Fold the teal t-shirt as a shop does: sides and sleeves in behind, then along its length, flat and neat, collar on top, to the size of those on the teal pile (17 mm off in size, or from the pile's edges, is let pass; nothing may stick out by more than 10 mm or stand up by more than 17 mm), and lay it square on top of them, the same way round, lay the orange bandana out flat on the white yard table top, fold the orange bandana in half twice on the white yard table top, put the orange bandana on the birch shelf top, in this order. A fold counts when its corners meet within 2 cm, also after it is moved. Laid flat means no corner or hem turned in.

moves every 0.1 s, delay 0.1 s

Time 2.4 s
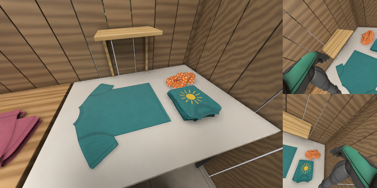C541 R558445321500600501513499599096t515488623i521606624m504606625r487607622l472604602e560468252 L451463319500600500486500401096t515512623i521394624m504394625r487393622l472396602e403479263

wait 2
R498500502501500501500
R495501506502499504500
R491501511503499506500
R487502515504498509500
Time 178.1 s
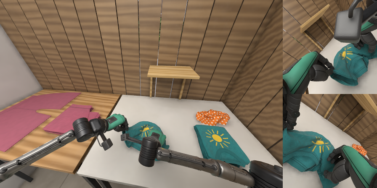C532 R513615318504599511541488590029t515525624i521569625m504568625r488569622l472570609e583578267 L475601330519595524441531426000t515450622i521443627m502451626r488453622l473451609e384570249

R498508500499505500500
R499505500499503500500
R500502500
hold
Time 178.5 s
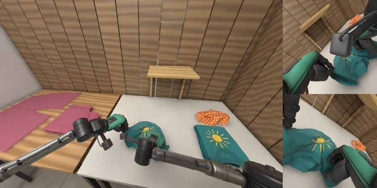C532 R512618318505599509547490588029t515525624i521569625m504568625r488569622l472570609e579579268 L475602330519595524441531426000t515450622i521443627m502451626r488453622l473451609e384570249

hold
R500502499
R500505499
R500508499
R499510499
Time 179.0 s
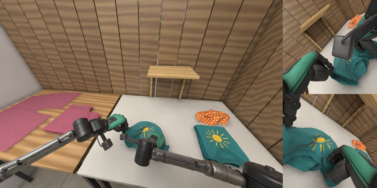C532 R512620318505599509547490588029t515525624i521569625m504568625r488569622l472570609e579580267 L475602330519595524441531426000t515450622i521443627m502451626r488453622l473451609e384570249

R499510499
R499510499
R499509499
R499508499t501503500m500499500r500496500l500496500
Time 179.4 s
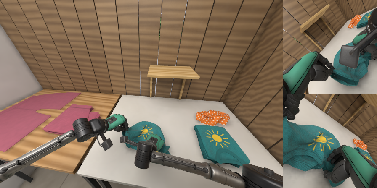C532 R512624318505599509547490588029t515525624i521569625m504568625r488569622l472570609e579581266 L475602330519595524441531426000t515450622i521443627m501450626r488453622l473451609e384570249

Rt501507499i500497500m500498500r500495500l500495500
Rt501510498i500496499m500498500
Rm500498500
Rt500502500i500498500r500498500l500498500
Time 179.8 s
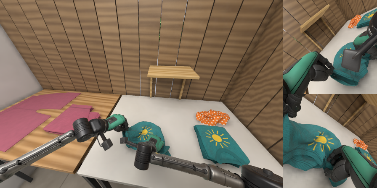C532 R512625318506599510547489587019t516532623i521566624m504566624r488564622l472566610e579581266 L475602331519595524441531426000t515450622i522443627m501450626r488453622l473451609e384570249

R500503499t500498501i500500501
Rt500502500i500497500m500498500r500498500
Rt501516494i499490497m500494499r500498500l500499500
R501503500t503530487i499483494m501490497l500498500
R501503501t504529486i499482494m501490497r500498500
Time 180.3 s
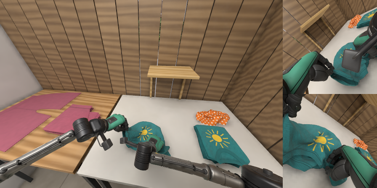C532 R512625318506599510547489588006t516540621i521561624m504562624r488561622l472564609e579581266 L475602330519595524441531426000t515450622i522443627m501450626r488453622l473451609e384570249

Rr500498500l500498500
R501503501i500484495m500491498r500498500l500498500
Rt503523488i500483494m500491497r500498500l500497500
Rm500490497r500497500
R501504501t503525487i499483493m500490497r500497500l500497500
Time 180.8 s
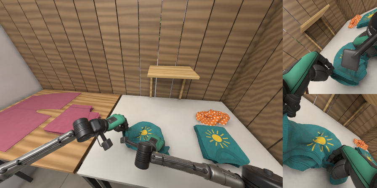C532 R512625318505599509547489588001t517544620i521559624m504560624r488558621l472560610e579581266 L475602331519595524441531426000t515450622i522443627m501450626r488453622l473451609e384570249

Ri498482493
R502504501t503526486m501489496r500498500l501498500
Ri499481493r500498500
Rl500499500
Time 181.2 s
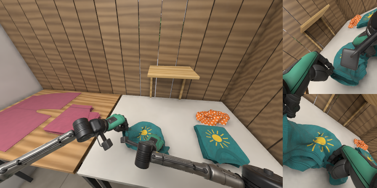C532 R512625319505599510547489588000t516544621i519560624m504559624r488556622l472558610e579581266 L475602331519595524441531426000t515450622i522443627m501450626r488453622l473451609e384570249

Rt504527485l500499500
Ri499480492m500489496r500499500l500498500
hold
Rr500498500
Rt504528485m501489496
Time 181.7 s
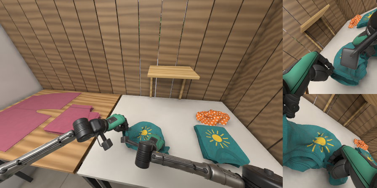C532 R512625319505599510547489588000t515543621i517559625m503558625r488554622l473555610e579581266 L475602331519595524441531426000t515450622i522443627m501450626r488453622l473451609e384570249

hold
Rl500499500
R501503500t505529484i503479491m501489495r500499500
R502501500500498500500
R502496499501496500500
R503491499502493500500
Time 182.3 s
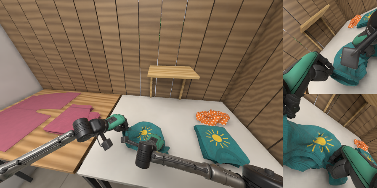C532 R512624319505599510545489588000t515544621i517559625m503558625r487553622l473554609e579581266 L475602330519595524441531426000t515450622i522443627m501450626r488453622l473451609e384570249

R503486500502491500500e514489502
R503482500502489500500
R504481499503488499500
R506481499503488499500m501489495
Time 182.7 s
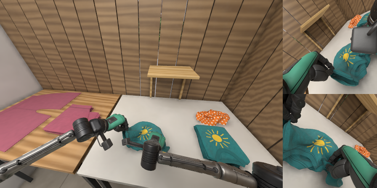C532 R513619319504599513533486593000t516544621i517559625m504557625r487553622l473554609e584578266 L475602330519595524441531426000t515450622i522443627m501450626r488453622l473451609e384570249

R509482500503488500500
R511482501503488500500
R512483502503488500500r500499500
R514483502503488500500m501489495
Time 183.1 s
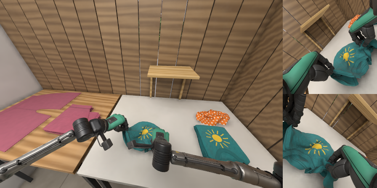C532 R517611319502598518517481597000t516544621i517560625m504557625r487553622l473554609e593573264 L475602330519595524441531426000t515450622i522443627m501450626r488453622l473451609e384570249

R516484502503488500500i503478491
R517485502503488499500
R517487503503488499500
R517488503503490500500t503529484m501489495l500499500e524481484
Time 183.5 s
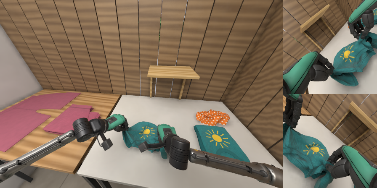C532 R523605320500597523500477597000t517544621i519560626m504557625r487552622l473554609e603567259 L475602330519595524441531426000t515450622i522443627m501450626r488453622l473451609e384570249

R515491503502492500500
R511494501501494500500
R507496501501496500500i501476490m501488494r500499499
hold
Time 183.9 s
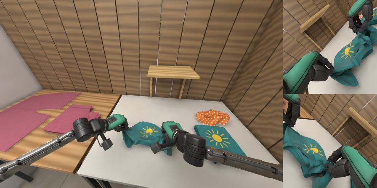C532 R528602321497597525490475596000t518545622i519560626m504557626r487552622l473553609e611560254 L475601330519595524441531426000t515450622i522443627m501450626r488453622l473451609e384570249

Ri502476490
hold
Rt503529483l500499500
hold
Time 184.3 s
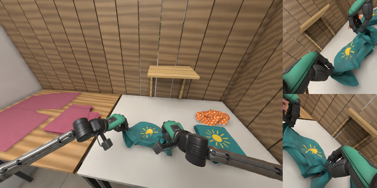C532 R528601321497597526489474596000t520545622i522560626m504557626r487551621l473553609e612559253 L475601330519595524441531426000t515450622i522443627m501450626r488453622l473451609e384570249

Rr500499500
R501498501 L500497501499499500500
R502495502 L501494502
R503491503499499500500 L501489503499498501500
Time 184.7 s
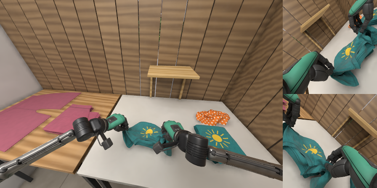C532 R529601321497597525489474596000t520545622i523560626m504557626r487550621l473552609e612559253 L475601331519595524441530425000t515450622i522443627m501450626r488453622l473451609e384570249

R503487504 L502485503499497501500
R504484505499499500500 L502480504498497501500
R505481506498499499500 L503477505498496502500
R505480506 L503476506498496502500
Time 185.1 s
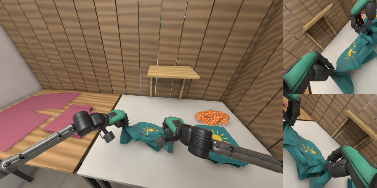C532 R530596323497597524488476596000t520545622i523560626m504557626r487550621l473552609e613557253 L475594332517596522444528422000t515450622i522443627m501450626r488453622l473451609e385571253

R505479507498499500500 L503475507498496502500
R505480507498499500500 L502475507498496501500
R505480507498499500500 L503475506498495501500
R505480507m500488494e502487503 L503476506497495502500
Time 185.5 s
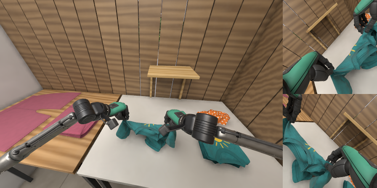C532 R532588326497598521486479597000t520545622i523560626m504557626r487550621l473552609e614553254 L476585335514597521448525418000t515450622i522443627m502450626r488453622l473451609e389572260

R506479507499499500500 L503475506497496502500
R506479507498499500500 L502475506498496502500
R505480506498499499500 L502476506498496502500
R504482506499499499500 L502478506498496501500
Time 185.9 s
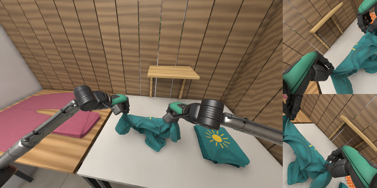C532 R534580328497598519485481597000t520545622i523560626m503556625r487550621l473552609e615548255 L477575337510598518452520415000t515450622i522443627m501450626r488453622l473451609e394572269

R504484505499499500500 L502480505498497501500
R504487504499499500500 L502485504499497501500
R503490503 L502488503499498501500
hold
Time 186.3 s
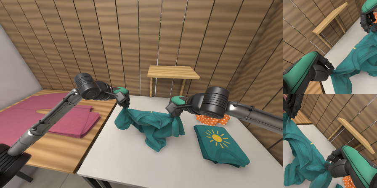C532 R536574330497598518484482597000t520545622i523560626m503556625r487550621l473552609e615546256 L478568339508598516456518412000t515450622i522443627m501450626r488453622l473451609e399570276

R500498500 L500497500
hold
hold
hold
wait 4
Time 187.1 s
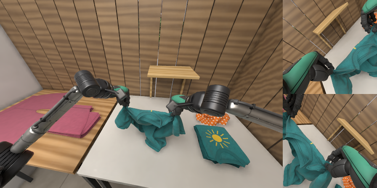C532 R536573330497598518484482597000t520545622i523560626m503556625r487550621l473552609e615545256 L478567339508599515456517412000t515450622i522443627m501450626r488453622l473451609e400570277

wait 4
B493500500
B482500500
B468500501
R499496494500500500500 B456500501
B445500501
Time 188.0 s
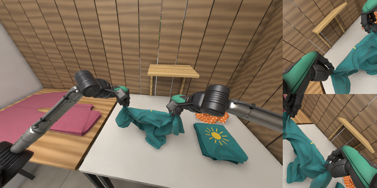C532 R536573330497599517484483597000t520545622i523560626m503556625r487550621l473552609e614545254 L478567339508599515456517412000t515450622i522443627m501450626r488453622l473451609e399569275

B437500501
B433500501
B432500501
B434500501
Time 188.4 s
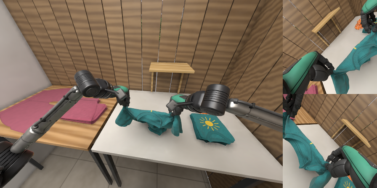C532 R536573330497599517484483597000t520545622i523560626m503556625r487550621l473552609e614545256 L478567339508599515456517412000t515450622i522443627m501450626r488453622l473451609e400570277

R500500500 B438500501
B445500501
B455500501
B467500501
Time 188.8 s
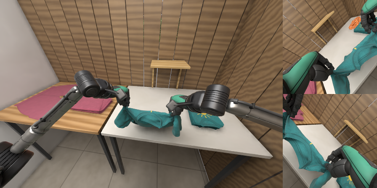C532 R536573331497598517484483597000t520545622i523560626m503556625r487550621l473552609e615545257 L478567339508598516456518412000t515450622i522443627m501450626r488453622l473451609e400570278

B480500500
hold
hold
hold
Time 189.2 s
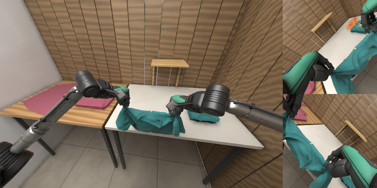C532 R536573331497598517484483597000t520545622i523560626m503556625r487550621l473552609e615545257 L478566339508598516456518412000t515450622i522443627m501450626r488453622l473451609e400570278

hold
hold
hold
hold
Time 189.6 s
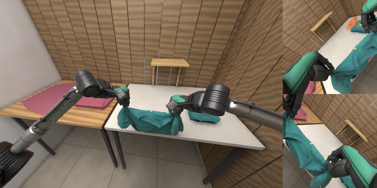C532 R536573330497599517484483597000t520545622i523560626m503556625r487550621l473552609e614545256 L478567339508599515456517412000t515450622i522443627m501450626r488453622l473451609e400570277

hold
hold
hold
hold
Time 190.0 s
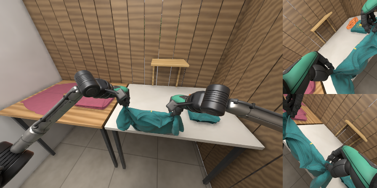C532 R536573330497599517484483597000t520545622i523560626m503556625r487550621l473552609e614545256 L478567339508599515456517412000t515450622i522443627m501450626r488453622l473451609e400570277

hold
R500496498 L500496499
R500491497501500500500 L499491497501500500500
R500484495 L499484495
